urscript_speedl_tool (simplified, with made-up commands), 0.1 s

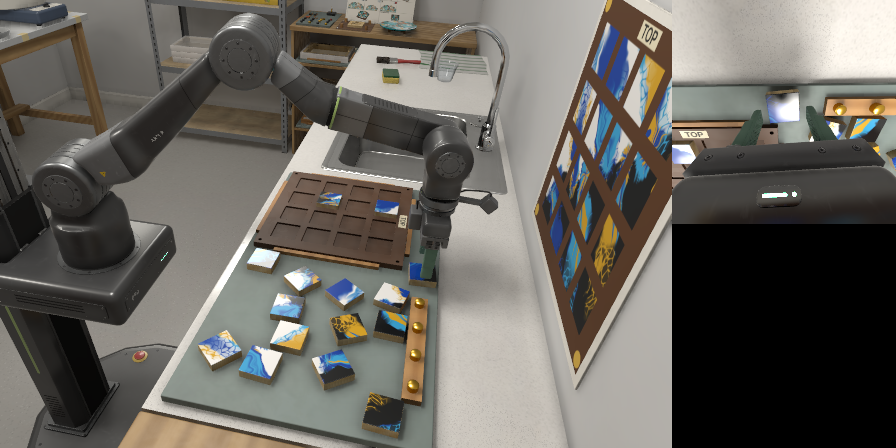R 200 578 708, 0 100 0, -12 0 -99, 63. Base. Camera 642, 3 58 82, 100 -5 0

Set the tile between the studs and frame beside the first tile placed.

speedl(in_tool([-0.001, 0.000, 0.097, 0.00, 0.00, 0.00]), a=5)
rq_move(110)
set_base([0.000, 0.000, 0.00])
